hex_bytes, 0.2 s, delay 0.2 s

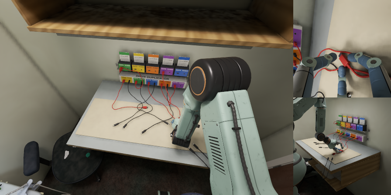R 218 704 400, 24 64 73, -35 76 -55, 27, tips 0 -22 147, 18 12 147, -18 11 147. Base. Head 8 50. Camera 1555, 0 77 64, 100 0 0

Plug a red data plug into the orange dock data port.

800800800800800800CED800800800800800800800800800800800800800800
